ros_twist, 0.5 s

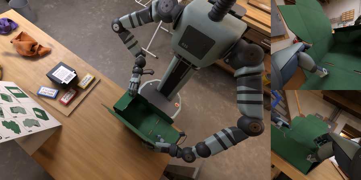R 417 -93 79, 60 49 -63, 68 11 73, 60, tips 12 7 105, 18 79 106, 3 81 106, -10 76 102. L 539 133 28, -15 -72 -67, -80 49 -35, 78, tips 15 6 103, 17 -80 106, 3 -89 105, -11 -90 102. Base. Camera 726 71 805, -40 -22 -89, -65 75 11

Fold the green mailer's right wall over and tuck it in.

right_twist: {linear: {x: 0.009, y: -0.002, z: -0.001}, angular: {x: -0.03, y: 0.08, z: 0.04}}
right_gripper: {position: 0.053}
right_thumb: {thumb_x: -0.002, thumb_y: 0.004, thumb_z: 0.000}
right_index: {index_x: 0.000, index_y: -0.004, index_z: 0.000}
right_middle: {middle_x: 0.000, middle_y: -0.006, middle_z: 0.000}
right_ring: {ring_x: 0.000, ring_y: -0.002, ring_z: 0.000}
left_twist: {linear: {x: 0.000, y: 0.000, z: 0.000}, angular: {x: 0.00, y: 0.00, z: 0.00}}
left_gripper: {position: 0.077}
left_thumb: {thumb_x: -0.004, thumb_y: 0.000, thumb_z: 0.000}
left_index: {index_x: 0.000, index_y: 0.000, index_z: 0.000}
left_middle: {middle_x: 0.000, middle_y: 0.000, middle_z: 0.000}
left_ring: {ring_x: 0.000, ring_y: 0.000, ring_z: 0.000}
cmd_vel: {linear: {x: 0.000, y: 0.000}, angular: {z: 0.000}}
